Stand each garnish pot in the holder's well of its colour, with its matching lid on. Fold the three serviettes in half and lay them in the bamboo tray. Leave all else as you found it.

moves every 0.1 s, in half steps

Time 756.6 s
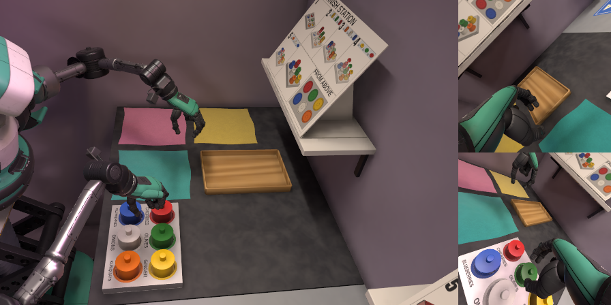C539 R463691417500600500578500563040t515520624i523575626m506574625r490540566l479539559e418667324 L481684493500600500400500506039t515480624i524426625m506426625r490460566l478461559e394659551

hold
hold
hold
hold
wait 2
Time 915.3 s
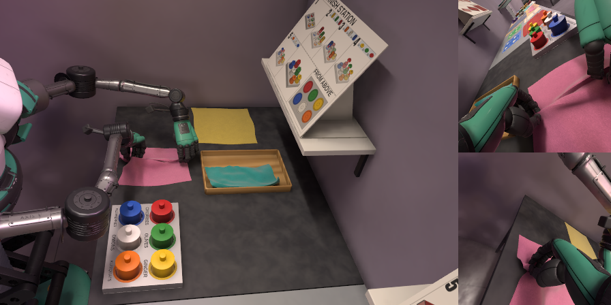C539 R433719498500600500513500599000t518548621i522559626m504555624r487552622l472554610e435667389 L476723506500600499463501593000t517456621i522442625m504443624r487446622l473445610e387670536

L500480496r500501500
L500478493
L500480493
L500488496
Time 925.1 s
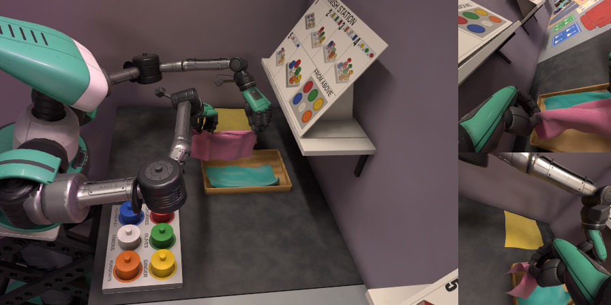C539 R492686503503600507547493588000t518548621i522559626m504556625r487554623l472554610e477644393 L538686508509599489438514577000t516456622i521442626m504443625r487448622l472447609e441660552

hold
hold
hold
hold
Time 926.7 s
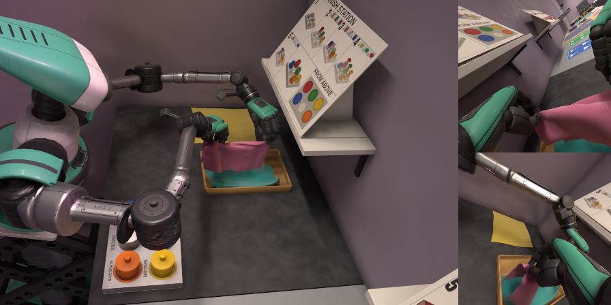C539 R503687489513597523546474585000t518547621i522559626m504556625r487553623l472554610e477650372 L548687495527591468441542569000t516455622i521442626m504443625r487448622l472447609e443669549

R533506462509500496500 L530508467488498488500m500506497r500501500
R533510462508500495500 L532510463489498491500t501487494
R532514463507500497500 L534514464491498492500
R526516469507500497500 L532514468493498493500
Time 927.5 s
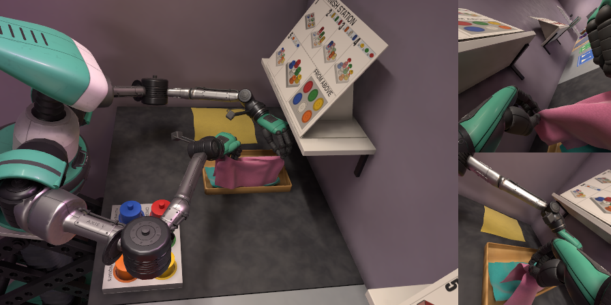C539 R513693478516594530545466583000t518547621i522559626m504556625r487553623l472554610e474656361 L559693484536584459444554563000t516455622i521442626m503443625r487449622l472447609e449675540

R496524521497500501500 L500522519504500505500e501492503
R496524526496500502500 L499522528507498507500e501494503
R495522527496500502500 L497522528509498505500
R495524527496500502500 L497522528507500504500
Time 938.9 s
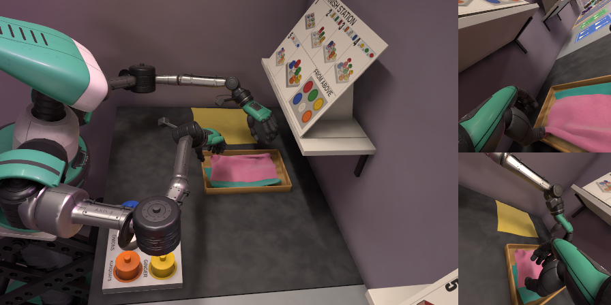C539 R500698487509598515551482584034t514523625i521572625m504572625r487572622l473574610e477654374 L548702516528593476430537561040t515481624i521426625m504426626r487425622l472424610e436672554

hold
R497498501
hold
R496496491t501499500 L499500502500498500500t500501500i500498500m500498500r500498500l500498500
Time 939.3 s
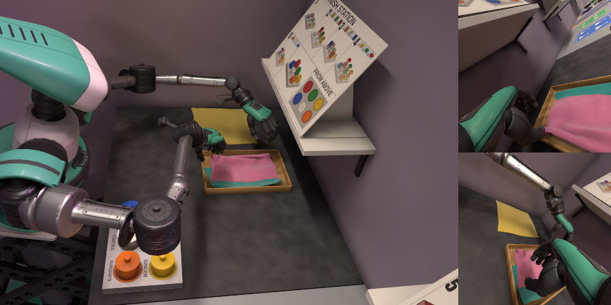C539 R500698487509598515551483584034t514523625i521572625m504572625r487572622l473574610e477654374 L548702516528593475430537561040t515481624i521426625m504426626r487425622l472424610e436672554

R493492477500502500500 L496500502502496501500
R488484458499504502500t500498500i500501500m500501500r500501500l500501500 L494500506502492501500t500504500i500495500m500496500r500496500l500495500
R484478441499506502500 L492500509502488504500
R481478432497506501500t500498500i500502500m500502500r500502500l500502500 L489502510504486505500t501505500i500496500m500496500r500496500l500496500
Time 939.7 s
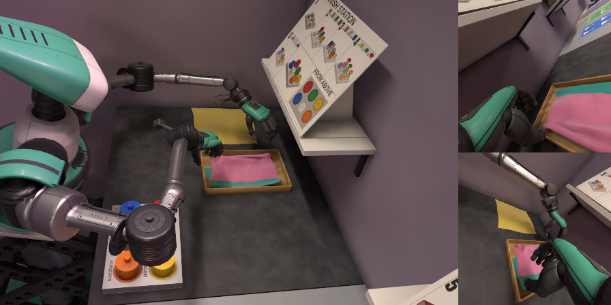C539 R497695477509599514554483582037t515521625i521573625m504573625r487573622l473575610e475653367 L547703518528594479426535557048t514484624i521421625m504422626r487421622l472419610e434671556

R478480428496506502500e477480439 L489502510502486504500t501504500i500496500m500496500r500496500l500496500
R477482430496506502500t500498500m500502500r500502500l500502500 L489502510502486504500t500504500m500496500r500496500
R477484430496506502500t500499500 L490502513502486504500t500505500i500496500m500495500r500495500l500496500
R476486429495504504500t500498500i500501500m500502500r500502500l500502500 L491500511504486505500i499497500
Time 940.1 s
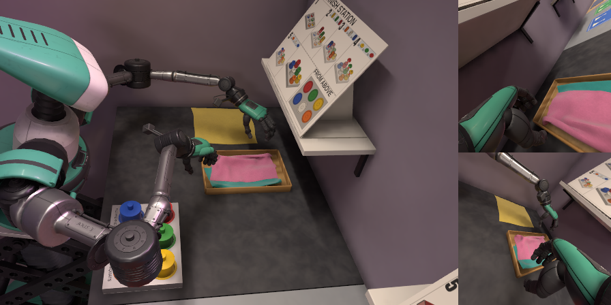C539 R492691463509599512558485580040t515519625i521574625m504575626r487575622l473577610e470650353 L545703520527595483419532550058t515490624i521417625m504417626r487416622l472414610e431669558

R476488429495504504500m500501500r500501500 L491502511504486505500t500505500i499495500m500495500r500495500l501496500
R476490429495506504500t500498500i500502500m500501500r500502500l500502499 L491500511502484504500i500496500l500497499e489482510
R476490429495506504500m500501500r500501500 L489502510501484506500t500506500i500494500m500495500r500495500l500495498
R479492435493504503500i500502500r500501500l500501500 L489500510502488504500t500504500l500496499
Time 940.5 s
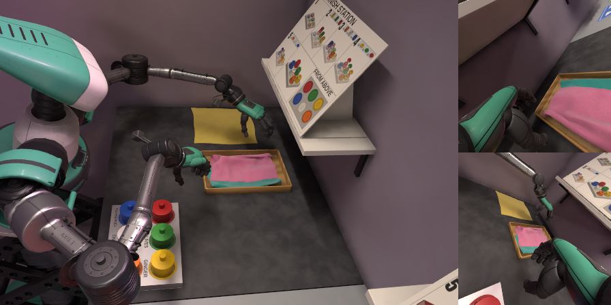C539 R487689448507599509561489578043t515517625i521576625m504576626r487577622l472579609e461649341 L543704522525596488413528541069t515495625i521411625m504411626r487411622l473412609e428666560

R483496452495502504500 L493502507502492504500t500504500i500496500m500496500r500496500l499494498
R489498472 L497500505501494503500
R496500488 Ll500498499
Lt500501500
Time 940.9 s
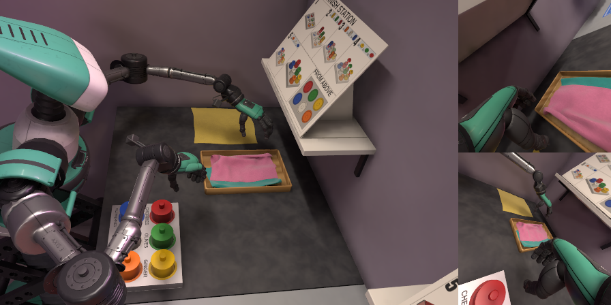C539 R485689442506600508562491578044t515517625i521577625m504576626r487577622l472579609e456649335 L542704523524597490411526538074t515498625i521408625m503408626r487408622l472407608e428666561

hold
hold
B496500500
Ll500501500 B483500500
B468500500
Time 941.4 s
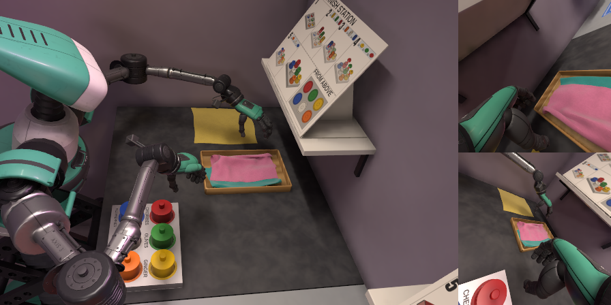C539 R483690442505600507562491578044t515517625i521577625m504576626r487577622l472579609e454649335 L541705523523597489411525538075t515498624i521408625m503408626r487408622l472407607e425666560

Ll500501501 B459500500
R488492497499500497500 Ll500501501 B460500500
B469501500
R509504501 Ll500499500 B485500500
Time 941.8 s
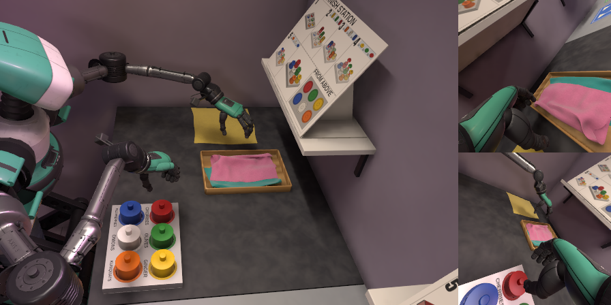C539 R465688440506600507562491578044t515517625i521577625m504576626r487577622l472579609e438649333 L522703521525596490412527538075t515498624i521408625m503408626r487408622l472408608e410666559

B491494500
B486484500
B476474500
B470468500
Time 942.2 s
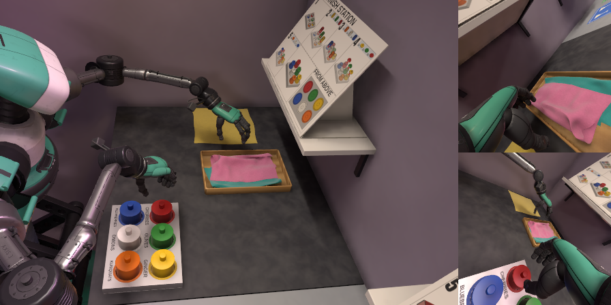C539 R463689435505600506562492578044t515517625i521577625m504576626r487577622l472579609e433649327 L520705516523597489411526538075t515498624i521408625m503408626r487408622l472408608e404666552

B467466500
B469468500
B475473500
B484482500
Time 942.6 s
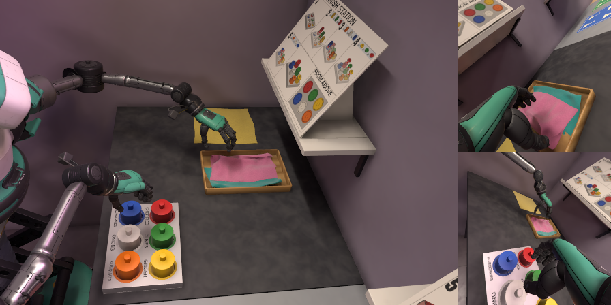C539 R450689419506600507562491578044t515517625i521577625m504576626r487577622l472579609e422649312 L507704500524597490411526538075t515498624i521408625m503408626r487408622l472408608e393666538

B493492500
hold
hold
hold
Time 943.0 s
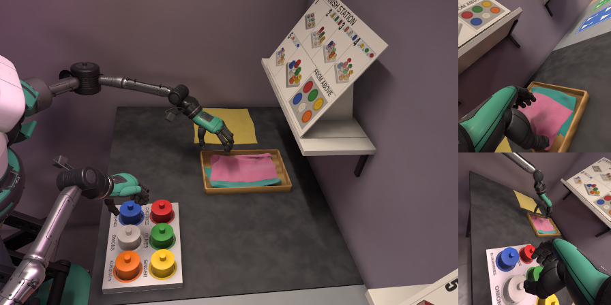C539 R449689418505600507562491578044t515517625i521577625m504576626r487577622l472579609e420649310 L506705499524597489411526538075t515498624i521408625m503408626r487408622l472408608e392666536

hold
hold
hold
hold
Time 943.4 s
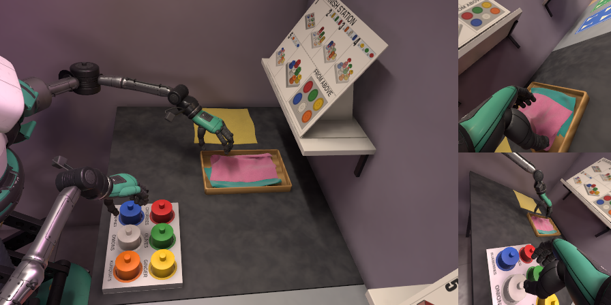C539 R449689417506600507562491578044t515517625i521577625m504576626r487577622l472579609e420649310 L506704498524597490411526538075t515498624i521408625m503408626r487408622l472408608e392666536

L498500511500492500500t500501500i500499500m501498500r500498500l500498499
L493498519501484503500t500503500i500497500m501497500r500497500l500496498
L490498531501474506500t500504500i500496500m500496500r500496500
L488502539501468506500
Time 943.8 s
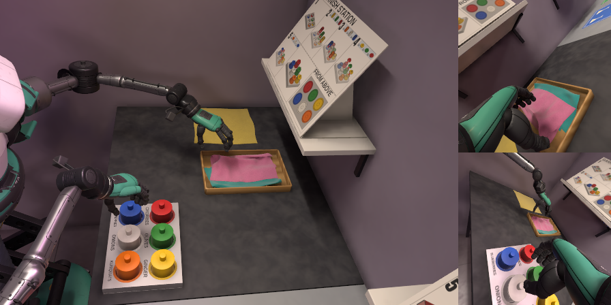C539 R449689417506600507562491578044t515517625i521577625m504576626r487577622l472579609e420649310 L505704502523597493407524529080t515501624i521406625m504406626r487405622l473407608e390665537

L487504544501464506500t500504500i500496500m500496500r500496500l499494497
L488502542501464506500
L488502542500464507500t500504500i500496500m500496500r500496500l499493497
L488504542500464507500l499494497
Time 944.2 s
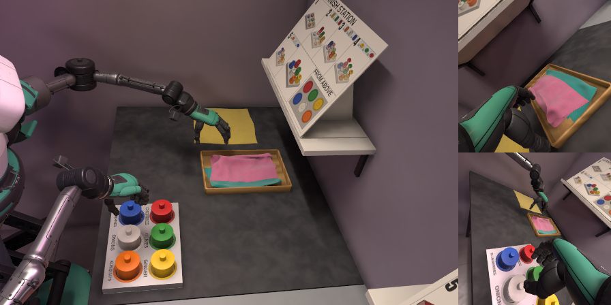C539 R449689417506600507562491578044t515517625i521577625m504576626r487577622l472579609e420649310 L503705512520598499402520504089t515505624i521401625m504402626r487401622l473404607e387664538

L488504542500464507500t500503500i500497500m500496500r500496500l499494497
L490506543501464506500t500503500i500497500
L490506543500464504500t500503499m500497499r500497500l499495498
L489506540499464506500i500498499m500497499r500497500
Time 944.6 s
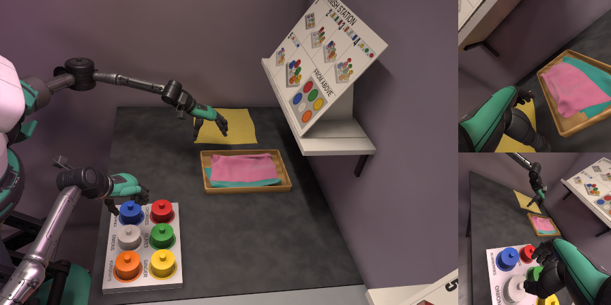C539 R449689417506600507562491578044t515517625i521577625m504576626r487577622l472579609e420649310 L500707521515599503404515478096t515510624i521397625m504398626r487397622l472400604e387664538

L489506540499464506500t500502500l500497498e506494499
L490506539500464504500i500497499m500498500r500498500l500498499e507492497
L492506540498464503500
L492506540498466503500
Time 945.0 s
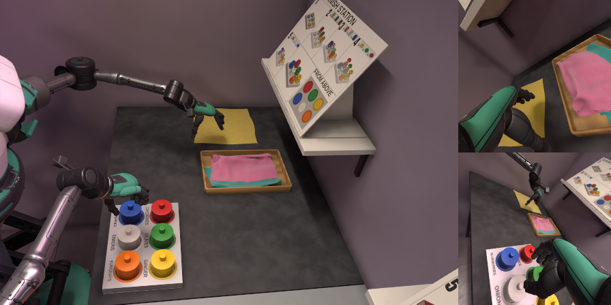C539 R449689417506600507562491578044t515517625i521577625m504576626r487577622l472579609e420649310 L499708529511599505412512454096t515511623i521397625m504395625r487394622l472396602e388663538

L489510540498466503500t500501500i500497499m500499500r501499500
L490508539498464503500
L492506540498464503500
L491508537498464503500
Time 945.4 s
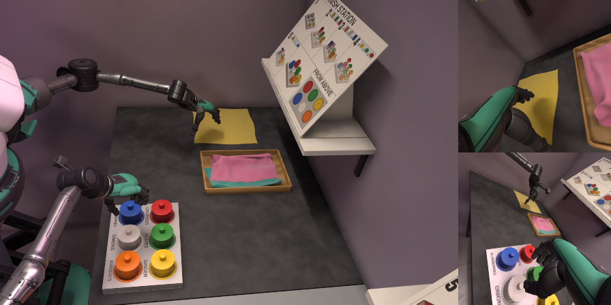C539 R449689417506600507562491578044t515517625i521577625m504576626r487577622l472579609e420649310 L497710538507600505427509433096t515512623i521394624m504394625r488393622l472396602e390664537

L490508539498464503500
L491510537498464503500
L493510538499464502500
L493510538499464502500
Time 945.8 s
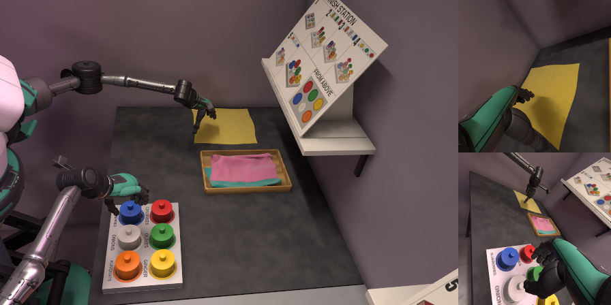C539 R449689417506600507562491578044t515517625i521577625m504576626r487577622l472579609e420649310 L495712546503600505447506416096t515512623i521394624m504394625r488393622l472396602e394664534

L492512535497464501500
L492512535497464501500
L491514537499464502500
L492514535499464502500e528496482
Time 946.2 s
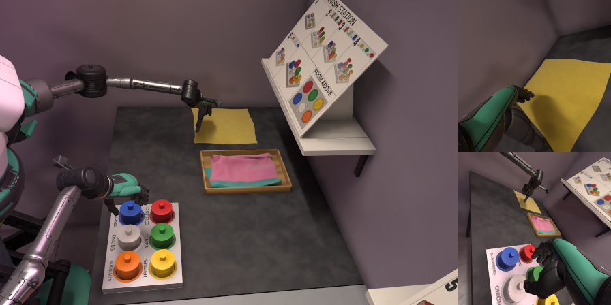C539 R449689417506600507562491578044t515517625i521577625m504576626r487577622l472579609e420649310 L494715554501600504470504405096t515512623i521394624m504394625r488393622l472396602e399666531

L492514535497464501500
L494512536498464499500
L495512535498464499500
L495514532500466500500
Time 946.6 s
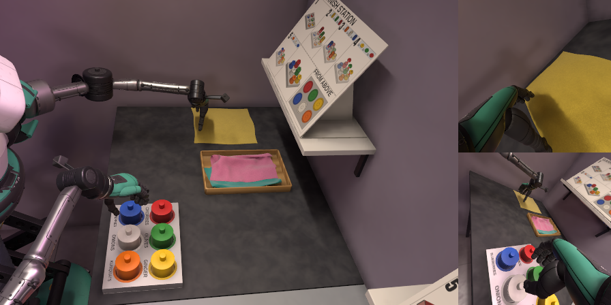C539 R449689417506600507562491578044t515517625i521577625m504576626r487577622l472579609e420649310 L493718561501600502496502400096t515512623i521394624m504394625r488393622l472396602e405665526

L494512525500472500500
L497510517500480500500
L496512510
L498518503
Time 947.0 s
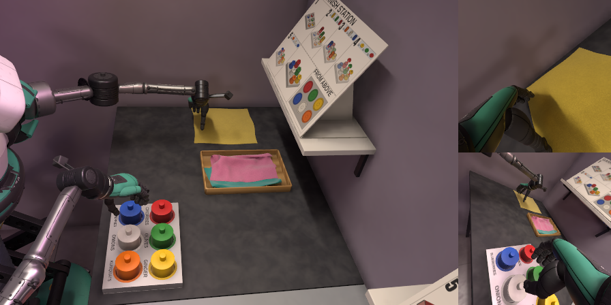C539 R449689417506600507562491578044t515517625i521577625m504576626r487577622l472579609e420649310 L492720565500600501511501401096t515512623i521394624m504394625r488393622l472396602e410666521

L499522502
L500520500
L500516500
L500512500
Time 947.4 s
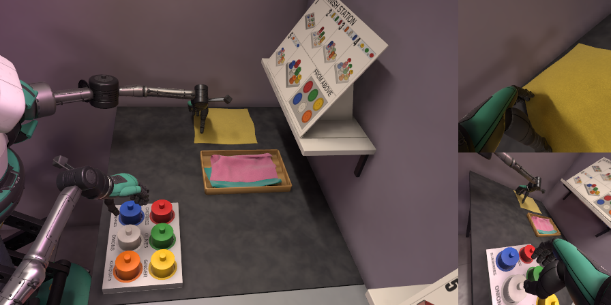C539 R449689417506600507562491578044t515517625i521577625m504576626r487577622l472579609e420649310 L492725565500600502511502401096t515512623i521394624m504394625r488393622l472396602e411668520

L501508498
Lt501500500
hold
hold
L497508498
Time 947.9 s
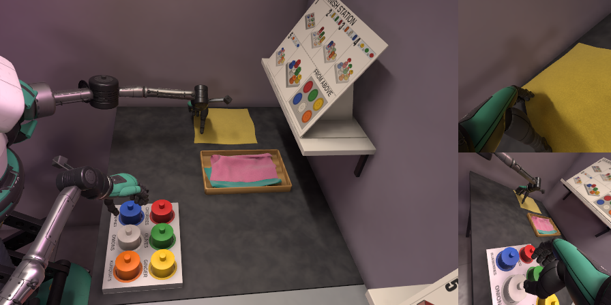C539 R449689417506600507562491578044t515517625i521577625m504576626r487577622l472579609e420649310 L492725565500600501511501401096t514512623i521394624m504394625r488393622l472396602e411668520

L490508496m500500501
L483508494t501501500
L475510492
L465510488t496502499
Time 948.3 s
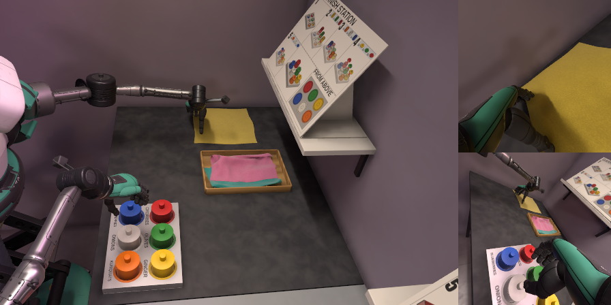C539 R449689417506600507562491578044t515517625i521577625m504576626r487577622l472579609e420649310 L489725564501600502511501401096t521511624i521394624m505392625r488393622l472396602e407668524

L457510486t493502499m498501500
L451508484t491501499m498502500
L448508485t491500499
L448508485t491499500e452494532
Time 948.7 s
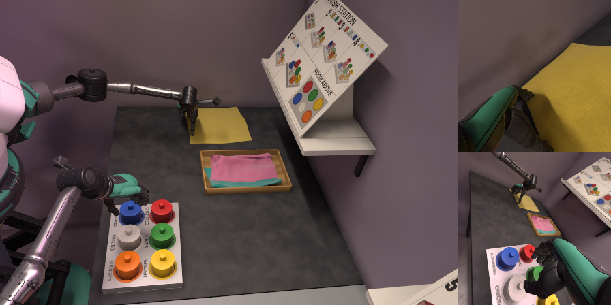C539 R449689417505600507562491578044t515517625i521577625m504576626r487577622l472579609e420649310 L481725561501600502511502401096t516514622i521394624m505392625r488393622l472396602e397669532

L448506485m498503501
L452506487t495498500m497504501
L458506488
L472506492t497498501
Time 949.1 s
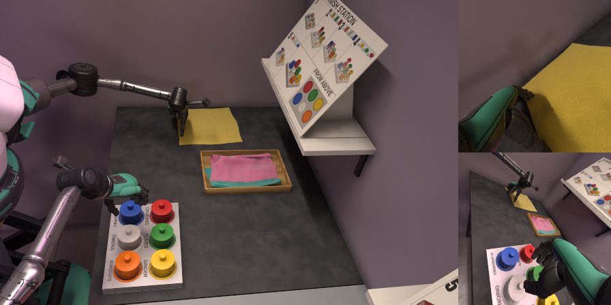C539 R449689417506600507562491578044t515517625i521577625m504576626r487577622l472579609e420649310 L472725559501600502511502401096t513513622i521394624m504393625r488393622l472396602e388668537

Lt498498501
Lt499498501m498503501
Lm498503501
hold
L496510500501498503500t499499500
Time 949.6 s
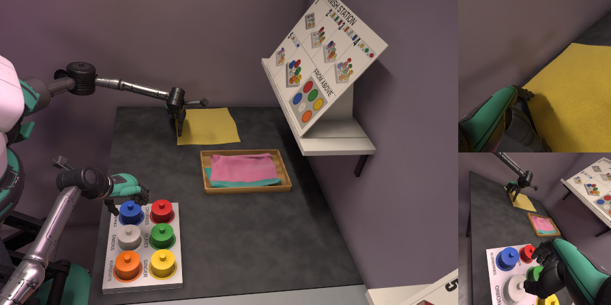C539 R449689417506600507562491578044t515517625i521577625m504576626r487577622l472579609e420649310 L470725558501600502511502401096t513512623i521394624m504393625r488393622l472396602e387668538

L496510500503498502500t500499500m498504501
L490510496502500501500
L483510494
L472510492501504503500t499498501m500503500
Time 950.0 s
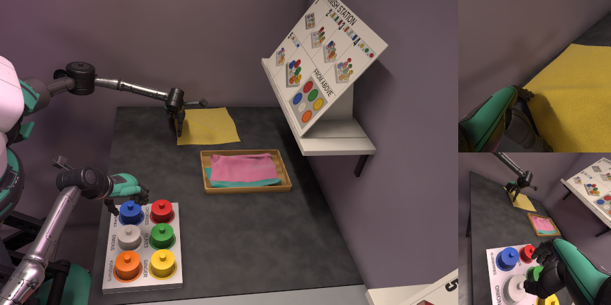C539 R449689417506600507562491578044t515517625i521577625m504576626r487577622l472579609e420649310 L469725558501600503511503401096t517512623i521394624m503394626r488393622l472396602e386668538

L464512490501506503500m500502500
L459512487501506503500t494499500
L456512484501508503500t491499500m500499500
L453512485502508504500t489499499
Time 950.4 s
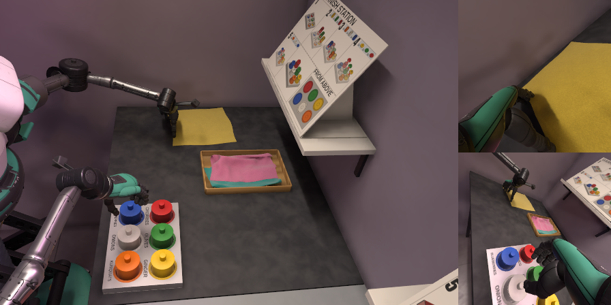C539 R449689417506600507562491578044t515517625i521577625m504576626r487577622l472579609e420649310 L462725556502600502508502400096t522512623i521394624m504395625r488393622l472396602e379666541

L450512486502508504500t487499499
L455512486t486498499
L462510489t489498500m500499500
L476510493t488497500
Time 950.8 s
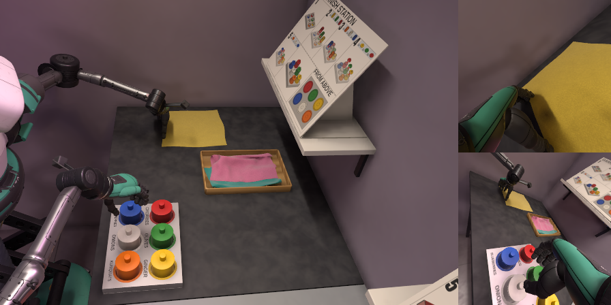C539 R449689417506600507562491578044t515517625i521577625m504576626r487577622l472579609e420649310 L455725553502600503505503400096t517512623i521394624m504394625r488393622l472396602e371664543

Lt488496500
L494512499502504504500
hold
L493512500
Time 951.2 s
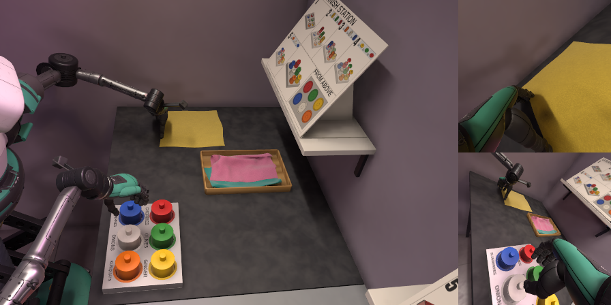C539 R449689417506600507562491578044t515517625i521577625m504576626r487577622l472579609e420649310 L454725553501600502505502400096t516511623i521394624m504393625r488393622l472396602e371664544

L493510500502502504500t489497499
L496502502
L502490504501500503500t491497499
L510482506502498501500t496497500
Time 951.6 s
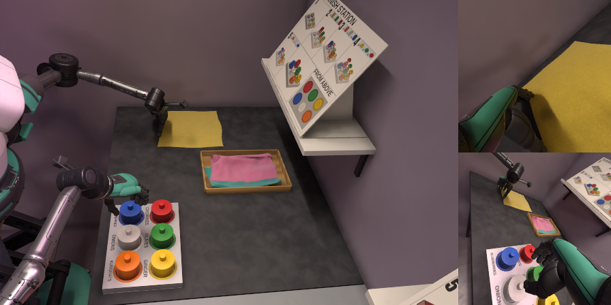C539 R449689417506600507562491578044t515517625i521577625m504576626r487577622l472579609e420649310 L454724553500600502505502400096t506508622i521394624m504393625r488393622l472396602e371664544

L521478508502496501500t504501501
L535486512500492500500t507503501
L544496516500490500500t507503500
L537508513500492500500t505502500e541506487
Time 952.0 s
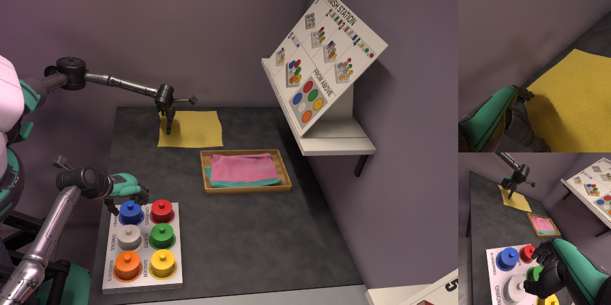C539 R449689417506600507562491578044t515517625i521577625m504576626r487577622l472579609e420649310 L461722556499600502511502401096t513511623i521394624m504393625r488393622l472396602e378666542

L522516506e526500492
L510520504e509504496
L502522501t501500500
L496514500
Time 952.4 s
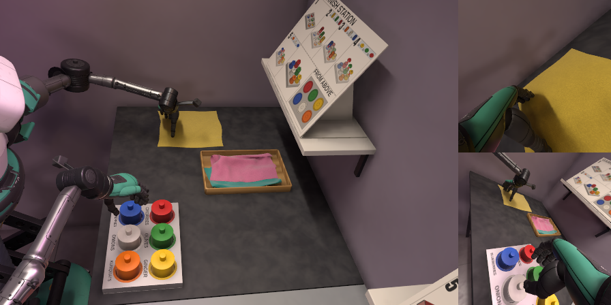C539 R449688417506600507562491578044t515517625i521577625m504576626r487577622l472579609e420649310 L464725556500600502512502401096t514513623i521394624m504393625r488393622l472396602e381667540

L492510498
L485510493
L477510488
L466510484m499501500
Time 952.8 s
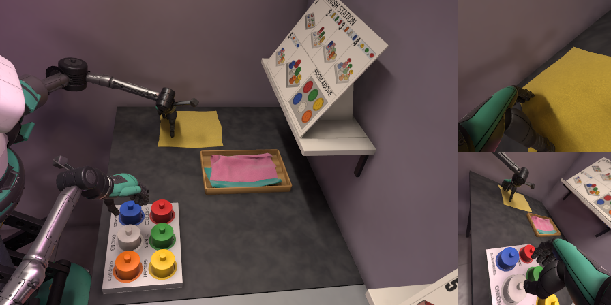C539 R449689417506600507562491578044t515517625i521577625m504576626r487577622l472579609e420649310 L461725555501600501512501401096t522511624i521394624m504393625r488393622l472396602e379666541

L460510480t493501499m500501500
L457510478t490502499
L454510479t489501499m499502500
L453510478t489501499
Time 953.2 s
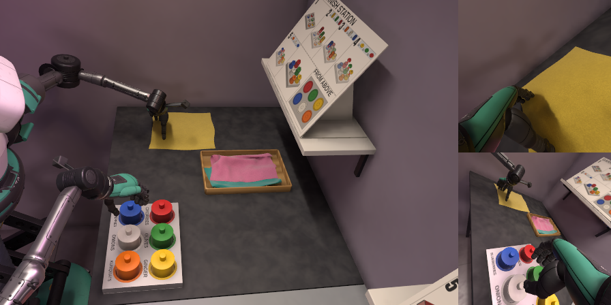C539 R449689417506600507562491578044t515517625i521577625m504576626r487577622l472579609e420649310 L453725551501600502512501401096t519513623i521394624m505393625r488393622l472396602e373665543

L453510478t489500499
L453510478t489499499m499503501
L453510478
L453510478t491498499
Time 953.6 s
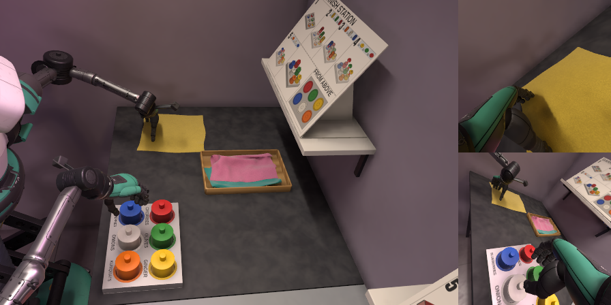C539 R449689417506600507562491578044t515517625i521577625m504576626r487577622l472579609e420649310 L444725547501600502512502401096t514513622i521394624m505393625r488393622l472396602e366663545

L453510478501502503500m498503501
L453510478t494497500
L456510480t495497500m498503501
L461510483t493496500m498503501
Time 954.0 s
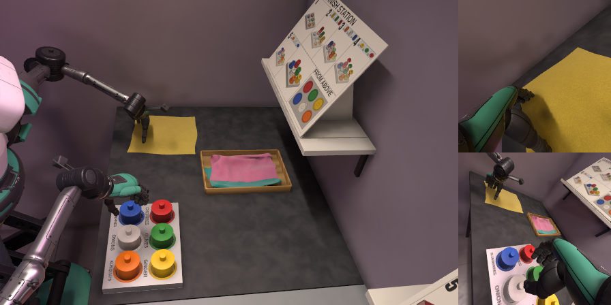C539 R449689417506600507562491578044t515517625i521577625m504576626r487577622l472579609e420649310 L437725544501600502512502401096t514511622i521394624m504393625r488393622l472396602e360660545

L466510486
L477510491t494496500
Lt496497500
Lt498498500
Lt498498500
Lm498504501
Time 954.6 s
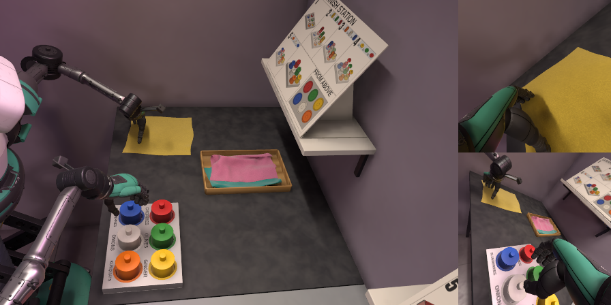C539 R449689417506600507562491578044t515517625i521577625m504576626r487577622l472579609e420649310 L434725542501600502511502401096t514509623i521394624m504393625r488393622l472396602e357659545

L494504499
L496498500
L497490501502502501500t498498500m499503500
L500482500502504501500t498499500
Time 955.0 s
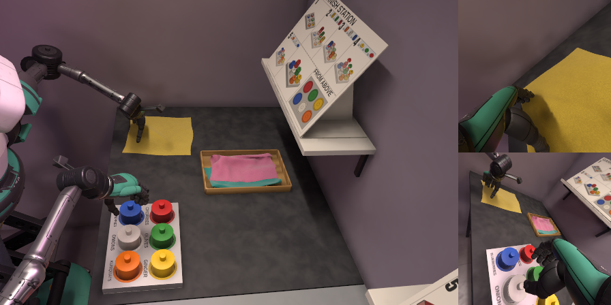C539 R449689417506600507562491578044t515517625i521577625m504576626r487577622l472579609e420649310 L433724543500600502511502401096t512508623i521394624m502397626r488393622l472396602e357659546

L503478499500508500500t501503500m501498499
L506482499500510500500t502504500
L507484497500514500500m501497500
L510486495500518500500t501502500m501498500
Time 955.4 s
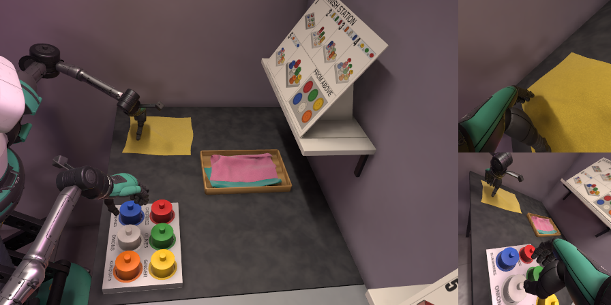C539 R449689417506600507562491578044t515517625i521577625m504576626r487577622l472579609e420649310 L434720542500600502502502400096t513511623i521394624m503394625r488393622l472396602e356658546

L511486493500524500500
L512488488500528500500
L514490485500532500500t501500500
L515490483500534500500t502500500
